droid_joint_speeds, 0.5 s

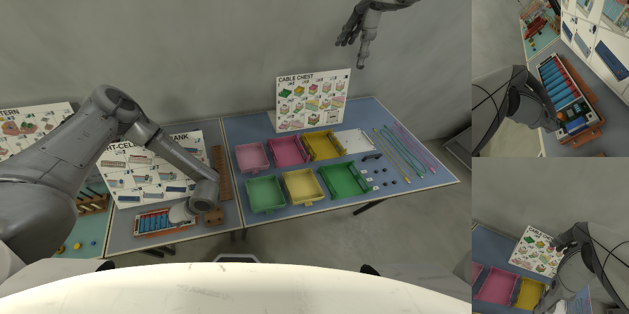R joints 69 72 -35 99 -107 89 -141, 631 -294 554, 0 0 -100, 100 0 0, 104, tips 9 -10 133, 25 112 135, 6 113 135, -11 113 131. L joints 73 27 -123 104 -105 78 24, 330 208 57, 0 0 -100, 24 -97 0, 0, tips 19 -46 122, 20 -57 124, 7 -48 68, -11 -47 60. Torso joints 877. Base. Camera 129 0 784, 57 1 -82, 1 -100 0

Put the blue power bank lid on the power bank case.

[0.00, 0.00, 0.00, 0.00, 0.00, 0.00, 0.00, 0.00, 0.000, 0.000, 0.000, 0.000, 0.000, 0.000, 0.000, 0.000, 0.000, 0.000, 0.000, 0.000, 0.04, 0.00, -0.02, 0.04, 0.03, -0.01, 0.02, 1.00, 0.000, 0.000, 0.000, 0.000, 0.000, 0.000, 0.000, -0.001, -0.003, 0.000, 0.000, 0.000, 0.002, 0.000, 0.000, 0.000]
